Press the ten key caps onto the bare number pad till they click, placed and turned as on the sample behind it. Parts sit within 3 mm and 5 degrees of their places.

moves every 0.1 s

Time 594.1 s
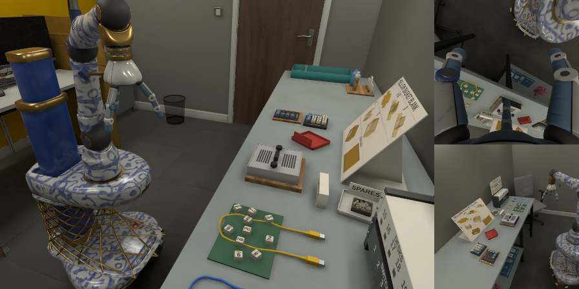C528 R443571420500600500531501595142t500418647i571541647m429541647e395538478

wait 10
R500499500
R500495500e500495500
R500490500e500490500
R500487500e500486500
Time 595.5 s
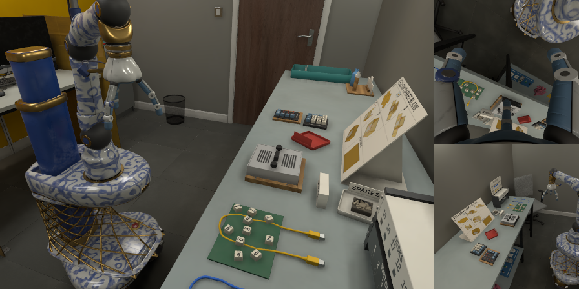C528 R443568420500600500531501595142t500418647i571541647m429541647e395536478

R500483500e500483500
R500478500e501480500
R500475500e502479499
R500477500e501480499
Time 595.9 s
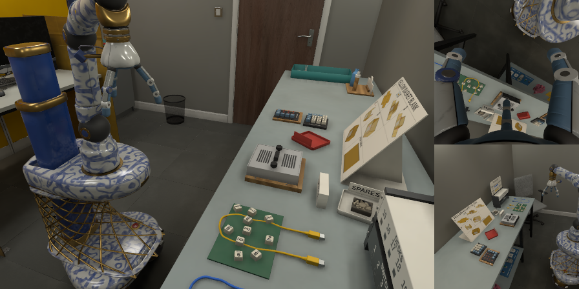C528 R444559420500600500531500595142t500418647i571541647m429541647e396527478

R500479499e500480500
R500479500e500479500
R500479500e500479500
R499479500e500480500
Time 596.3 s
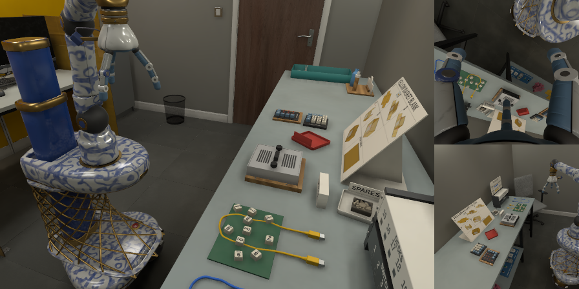C528 R444549420500600500531501595142t500418647i571541647m429541647e396518478

R500480500e500480500
R500480500e500480500
R500481500e500480500
R500480500e500480500
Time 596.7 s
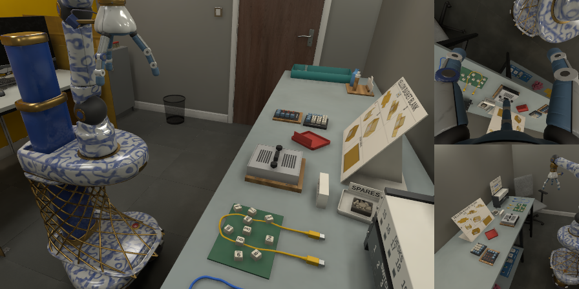C528 R443540420500600500531500595142t500418647i571541647m429541647e396509478

R500480500e500480500
R500481500e499480500
R500480500e500480500
R500479500e501480500
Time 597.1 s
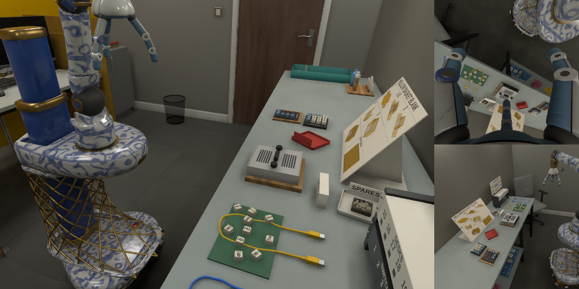C528 R443531420500600500531501595142t500418647i571541647m429541647e396500478

R500480500e500480500
R500481500e499480500
R500481500e499480500
R500479500e500480500
